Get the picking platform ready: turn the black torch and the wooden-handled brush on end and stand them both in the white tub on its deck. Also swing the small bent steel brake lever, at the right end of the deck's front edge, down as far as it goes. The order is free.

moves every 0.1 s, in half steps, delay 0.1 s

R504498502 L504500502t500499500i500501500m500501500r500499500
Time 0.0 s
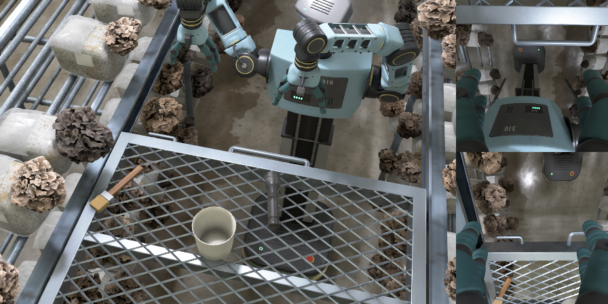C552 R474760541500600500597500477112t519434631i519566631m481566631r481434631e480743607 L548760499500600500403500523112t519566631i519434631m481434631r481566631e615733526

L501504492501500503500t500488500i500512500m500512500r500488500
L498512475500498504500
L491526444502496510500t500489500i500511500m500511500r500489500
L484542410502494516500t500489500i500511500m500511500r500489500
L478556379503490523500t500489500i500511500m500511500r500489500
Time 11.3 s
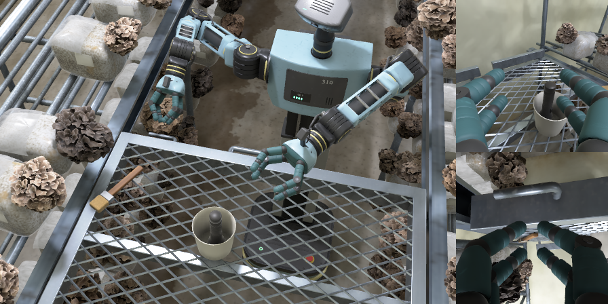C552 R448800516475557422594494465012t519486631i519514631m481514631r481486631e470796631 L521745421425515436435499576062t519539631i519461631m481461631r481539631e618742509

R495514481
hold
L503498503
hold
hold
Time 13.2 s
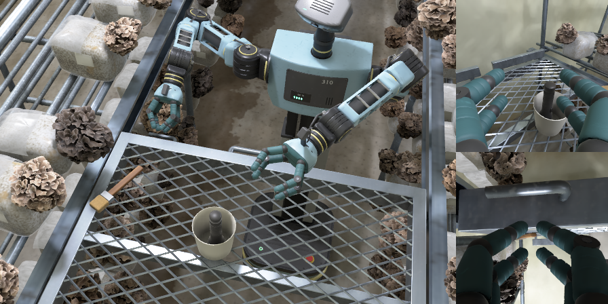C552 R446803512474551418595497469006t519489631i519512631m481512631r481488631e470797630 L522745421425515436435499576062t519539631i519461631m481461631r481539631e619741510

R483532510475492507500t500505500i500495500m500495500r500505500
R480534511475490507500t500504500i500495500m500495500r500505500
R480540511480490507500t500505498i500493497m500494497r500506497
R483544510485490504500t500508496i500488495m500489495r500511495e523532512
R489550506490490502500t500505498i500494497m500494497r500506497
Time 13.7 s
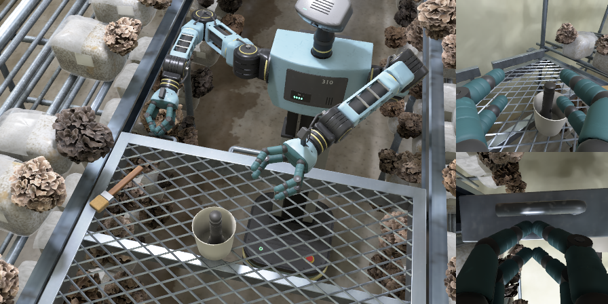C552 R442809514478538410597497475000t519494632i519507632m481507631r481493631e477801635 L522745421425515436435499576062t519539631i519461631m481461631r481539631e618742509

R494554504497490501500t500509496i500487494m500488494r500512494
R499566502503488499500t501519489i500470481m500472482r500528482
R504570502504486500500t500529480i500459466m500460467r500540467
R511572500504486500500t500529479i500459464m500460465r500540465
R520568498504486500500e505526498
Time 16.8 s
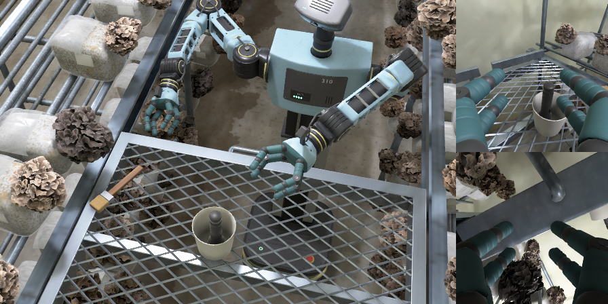C552 R446807515484531406585456471042t518471632i519529630m481529630r481471632e481787638 L521745421425515436435499576062t519539631i519461631m481461631r481539631e618741509

R539430440526504490500t500501499i500499500m500499500r500501500e461408440 L501498503
R520438433531506498500i500499500m500499500r500501500e439432419
R503444423537510505500t500501500i500499500e425436400
R484458410542512509500t500501500i500499500m500499500r500501500e419438376
R469472400545512513500i500499500m500499500r500501500e419442354
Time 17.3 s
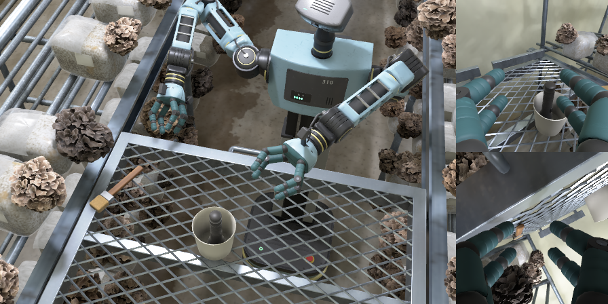C552 R451794503483549415580457459039t518472631i519528631m481528631r481472632e473767626 L522745421425515436435499576062t519539631i519461631m481461631r481539631e618741510

R457484392545512517500i500499500m500499500e432448340
R448494393543510521500m500499500e453446336
R438506397540510524500e480442339
R436514405536508527500 L505498504
R444516422528506525500
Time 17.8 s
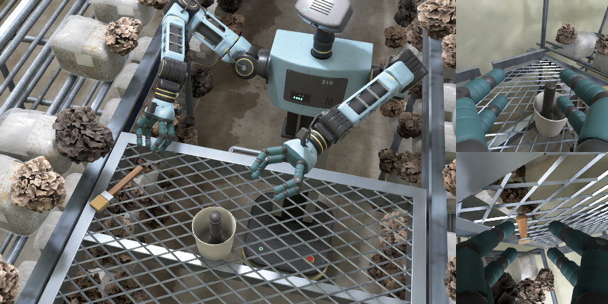C552 R442792483470570435579481442037t518473631i519527631m481527631r481473632e461756596 L522745420425515436435499576062t519539631i519461631m481461631r481539631e618741510

R456514440522504520500
R475510463513502514500
hold
hold
hold
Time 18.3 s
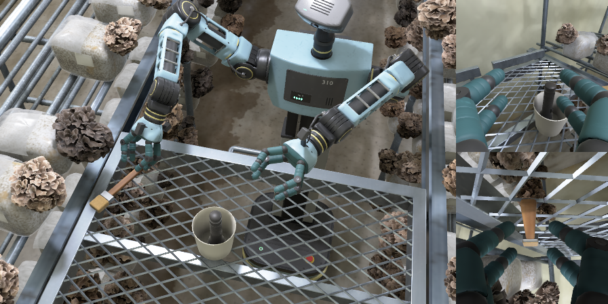C552 R433795472460575448578499438037t518473631i519527631m481527631r481473632e463749578 L522745421425515436435499576062t519539631i519461631m481461631r481539631e619741510

R501496503499500502500
hold
R502498501
R499504497
R494510493
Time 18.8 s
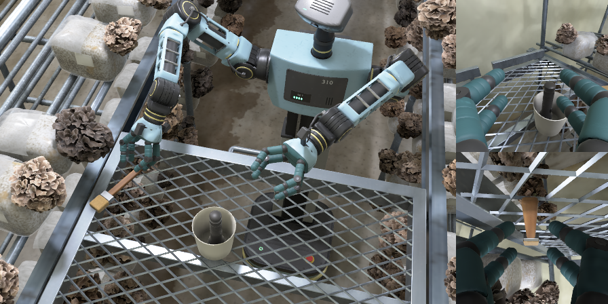C552 R432795472459575448578500438037t518473631i519527631m481527631r481473632e464749577 L522745421425515436435499576062t519539631i519461631m481461631r481539631e619741510

R487518486
R481524479
R478528475
R480528476
R486520481
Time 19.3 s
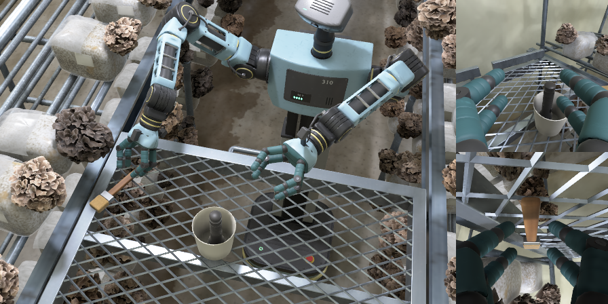C552 R429798469459575448578500438037t518473631i519527631m481527631r481473632e463750573 L522745421425515436435499576062t519539631i519461631m481461631r481539631e619741510

R492512488
hold
R500502500
hold
hold
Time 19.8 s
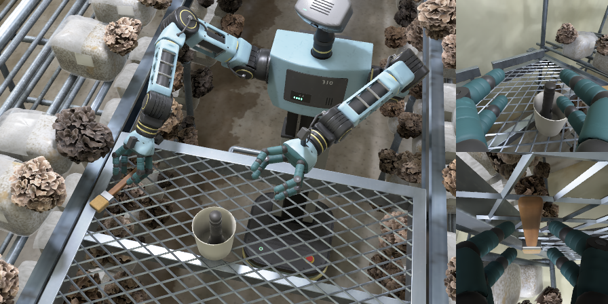C552 R427801466459575448578500438037t518473631i519527631m481527631r481473632e462751570 L522745421425515436435499576062t519539631i519461631m481461631r481539631e619741510

hold
Rt500506500i500494500m500494500r500507500
Rt500512500i500488500m500488500r500513500
Rt500512500i500488500m500488500r500513500
Ri500488500m500489500r500506500
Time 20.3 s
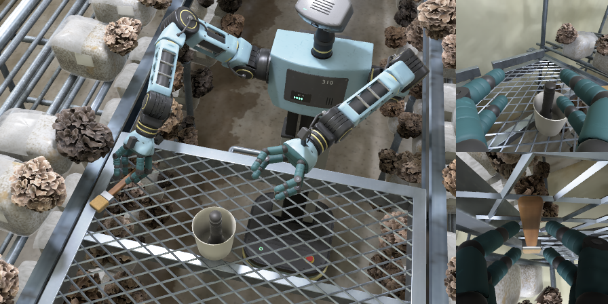C552 R427801465459575448578500438023t518481631i519521631m481520631r481481632e462751570 L522745421425515436435499576062t519539631i519461631m481461631r481539631e618741510

Rt500505500i500495500m500495500r500506500
Rt500506498i500491497m500493497r500509497
Rt500517491i500474486m500477487r500526486
Rt500526485i500461474m500466476r500535475
Rt500524487i500463477m500473482r500527481
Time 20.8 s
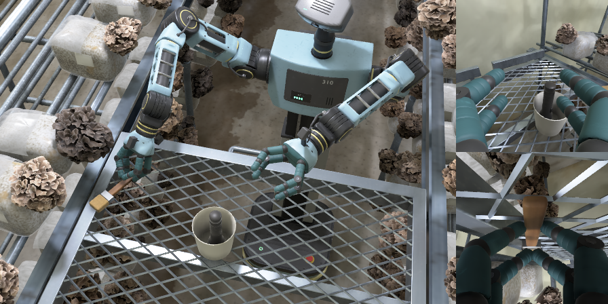C552 R427801465459575448578500438014t518487630i519517631m481506628r481495628e462751570 L522745421425515436435499576062t519539631i519461631m481461631r481539631e618741510

Rt500524486i500461474m500473480r500528479
Rt500526484i500459471m500470477r500530476
Ri500458471
Rt500527484i500457469m500469476r500531475
Rm500469475r500532474
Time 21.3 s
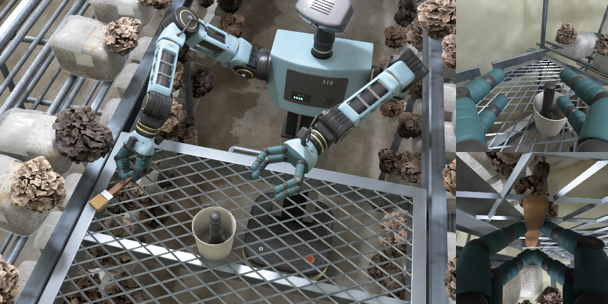C552 R427801465459574448578500438013t518487629i519516631m481505627r481496627e462751570 L522745421425515436435499576062t519539631i519461631m481461631r481539631e618741510

Ri500457468
R504498502
R513492501500496504500
R525484502502490510500
R546468498507476520500t500525486i500459471m500471478r500529477e508490508
R567452496512462529500t500520490i500465479m500478485r500523484e502496512
R577440492514448539500t500514494i500473486m500485492r500516491e501498513
R581432489517438547500t500512496i500477489m500489494r500512493
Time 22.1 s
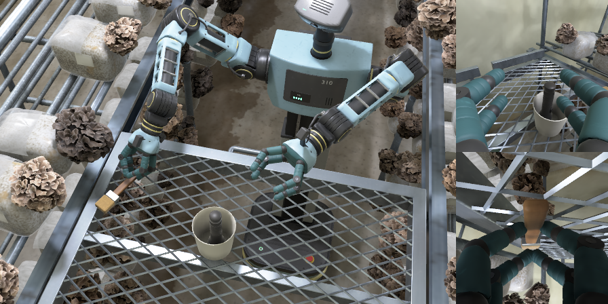C552 R432798465458573446584508446013t518487630i519516631m481505627r481496628e463750571 L521745421425515436435499576062t519539631i519461631m481461631r481539631e619741510

R576430485520430550500t500515494i500472486m500484491r500516490
R573428483519428552500t500519491i500468482m500480487r500521486
R567428481519426552500t500522489i500465479m500476484r500524483
R563428479519426552500t500525487i500462475m500473481r500527480
R560428478518426554500t500527485i500459472m500470478r500530477
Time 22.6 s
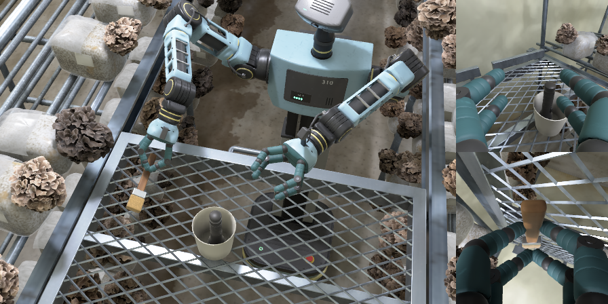C552 R446785462462567436591541489013t518486630i519516631m481506627r481496628e464748574 L522745421425515436435499576062t519539631i519461631m481461631r481539631e618741510

R558428477517426555500t501528484i500458469m500469476r500531475
R556430476515428556500
R554432475512428558500t500527485i500458470
R552434476511428559500m500470477
R550436476510428559500
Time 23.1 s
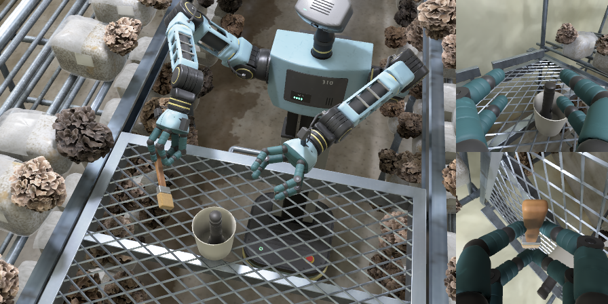C552 R457771456472563428564569535013t519487630i519516631m481505627r481496627e466747572 L522745421425515436435499576062t519539631i519461631m481461631r481539631e618741510

R548438475509430560500
R546440474506430561500
R546442474503432564500
R546446474501432564500
R544450473500434565500
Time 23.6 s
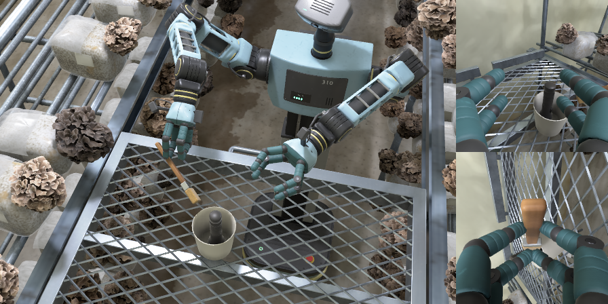C552 R466759451483559421510581558013t518487630i519516631m481505627r481496627e466747568 L522745421425515436435499576062t519539631i519461631m481461631r481539631e618741510

R544452473498434566500
R542456473497436568500
R542458473495436567500
R540462474494438569500
R540466474492438569500
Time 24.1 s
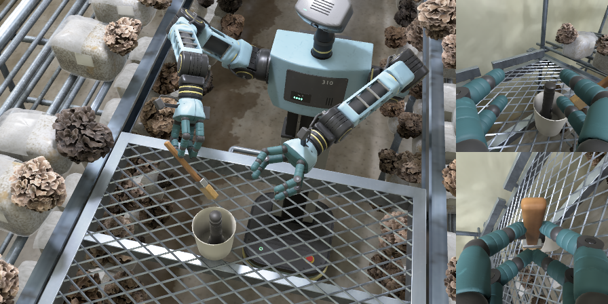C552 R474750445495553416451572549013t518487630i519516631m481505627r481496627e467748563 L522745421425515436435499576062t519539631i519461631m481461631r481539631e618741510

R538470473491440570500
R538474473489440571500e501516461
R537478475487440571500
R535484474487442571500
R533490475485444570500
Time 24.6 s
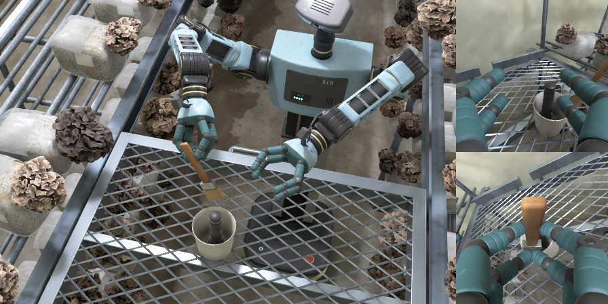C552 R481745439506549413410540516013t518487630i519516631m481505627r481496627e468750556 L522745421425515436435499576062t519539631i519461631m481461631r481539631e618741510

R532494477487448566500
R528498481487456555500
R522500485491468542500
R514498493493480525500
Rt501524487i500461473m500473480r500528479
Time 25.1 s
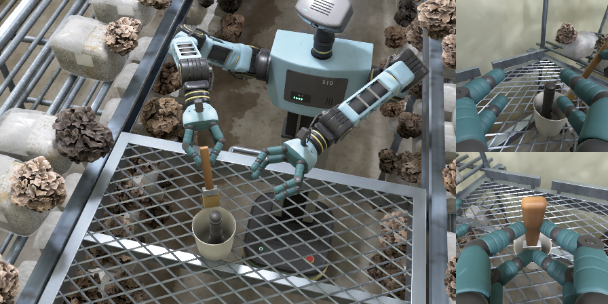C552 R486744434515546413401500483013t518487630i519516631m481505627r481496627e469752551 L522745421425515436435499576062t519539631i519461631m481461631r481539631e618741510

Rt501519491i499468481m500480487r500521486
Rt500513495i499476488m500487493r500513493
Rt500512496i499478489m500489495r500511494
Rm500489494
Rt500513495
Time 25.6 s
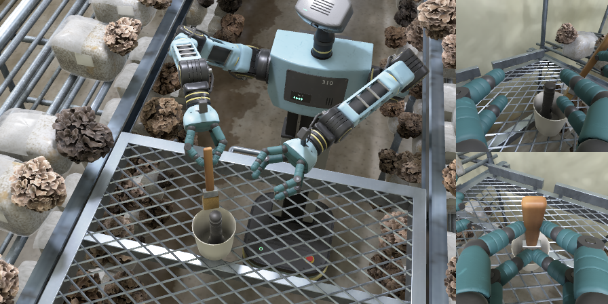C552 R487744434516546413402495479014t519486631i519516631m481506628r481495628e469752550 L522745421425515436435499576062t519539631i519461631m481461631r481539631e618741510

hold
R506500502t500513495i500480491m500489495r500511494
hold
hold
R505498504
hold
Rt500512495i500481491m500490495r500510495
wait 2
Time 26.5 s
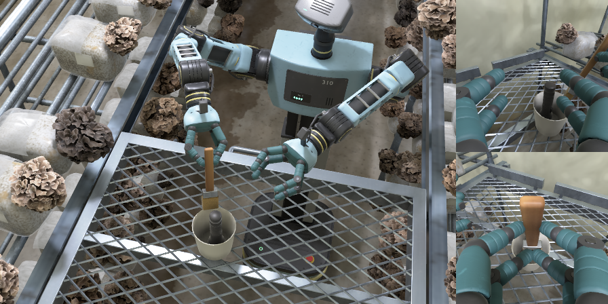C552 R487744434516546413402495479014t519485631i519516631m481506628r481495628e469752550 L522745421425515436435499576062t519539631i519461631m481461631r481539631e618741510

R504510502503500499500
R504522500505502498500
R506544496509504495500
R505564493511506494500
R507586490513504495500
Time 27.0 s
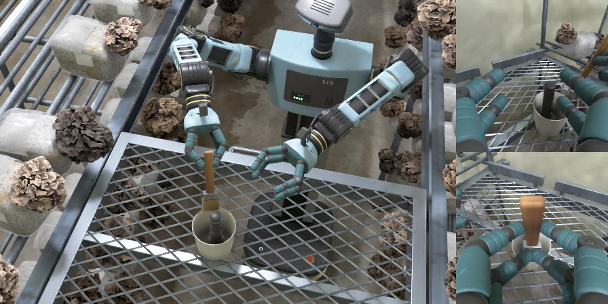C552 R487747433516548414402496480014t519485631i519516631m481506628r481495628e469753550 L522745421425515436435499576062t519539631i519461631m481461631r481539631e618741510

R505598489514502497500e486526487
R505604489513502499500
R506600492511500500500
R504586495508500501500
R505566498
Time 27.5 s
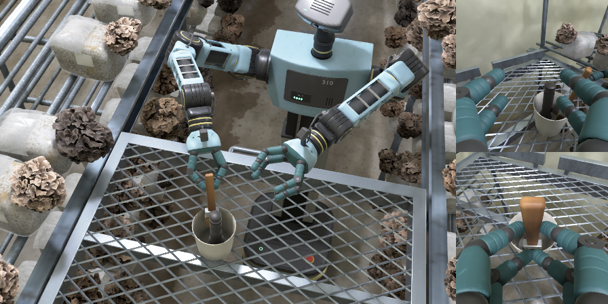C552 R487765431515555418402500482014t519485631i519516631m481506628r481495628e466757549 L522745421425515436435499576062t519539631i519461631m481461631r481539631e618741510

R506544502
R506528502
hold
hold
hold
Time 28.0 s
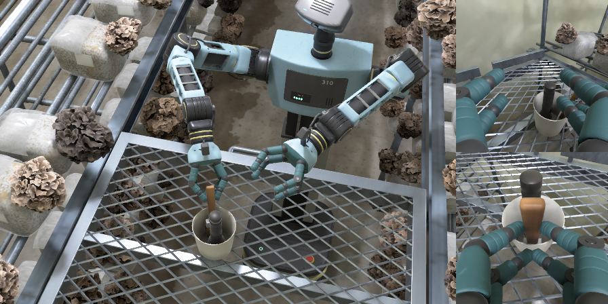C552 R488775430515556419402500481014t519485631i519516631m481506628r481495628e464759549 L522745421425515436435499576062t519539631i519461631m481461631r481539631e619741510

hold
hold
Rt500506497i500490496m500495497r500505497
Rt500501500i500501500m500501500r500501500
Rt500498500i500502500m500502500r500498500
Rt500496500i500504500m500504500r500496500
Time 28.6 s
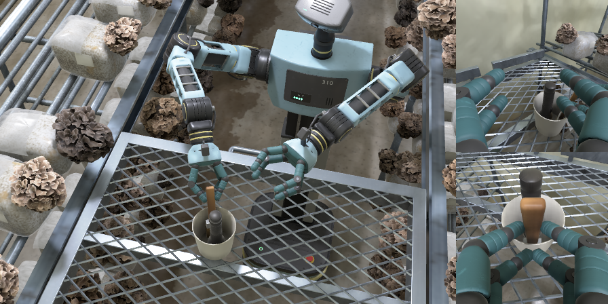C552 R488775430515556419402500481017t519485631i519518631m481508628r481494628e464759549 L522745421425515436435499576062t519539631i519461631m481461631r481539631e618741510

Rt500489500i500510500m500512501r500486501
Rt500488500i500511500m500516502r500483502
Rt500493500i500506500m500514502r500485502
Rm500509502r500490502
Rm500505501
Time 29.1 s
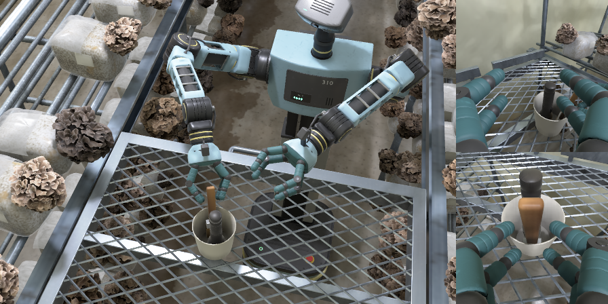C552 R488775430515556419402500481039t519473631i519528631m481523630r481477630e464759549 L522745421425515436435499576062t519539631i519461631m481461631r481539631e618741510

hold
R504496506m500502500r500498500
R502490512
R499478522
R498466536502502501500
R496452550506502502500
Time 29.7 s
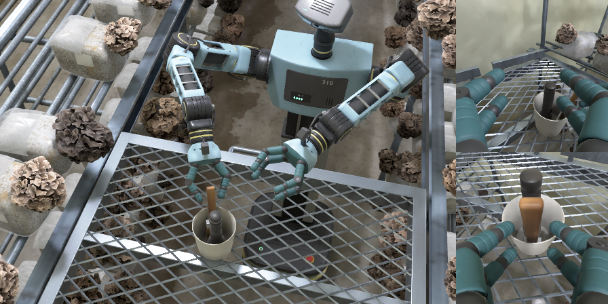C552 R487774431515556419402500481038t519473631i519528631m481527631r481473631e464758550 L522745421425515436435499576062t519539631i519461631m481461631r481539631e618741510

R496442564510504507500
R497434573516506509500
R498428580519506512500
R500434576517504512500e512474523
R503446564513502510500e507482518
